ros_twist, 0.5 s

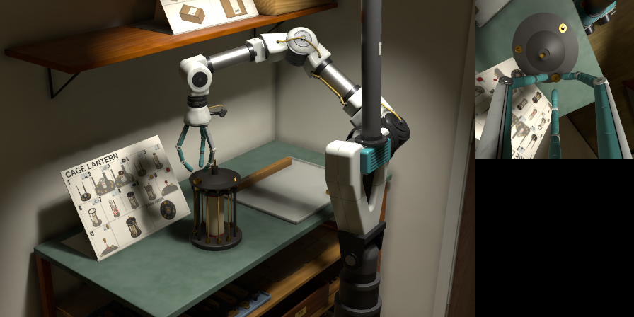R 506 145 275, 0 0 -100, -43 90 0, 35, tips 0 -23 199, 21 12 199, -22 13 199. Base. Camera -777 1592 1108, 57 -73 -38, -79 -61 0

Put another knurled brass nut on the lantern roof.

twist: {linear: {x: -0.092, y: -0.240, z: 0.006}, angular: {x: 0.02, y: 0.00, z: 1.04}}
gripper: {position: 0.035}
thumb: {thumb_x: 0.000, thumb_y: 0.000, thumb_z: 0.000}
index: {index_x: 0.000, index_y: 0.000, index_z: 0.000}
middle: {middle_x: 0.001, middle_y: -0.002, middle_z: 0.000}
cmd_vel: {linear: {x: 0.000, y: 0.000}, angular: {z: 0.000}}
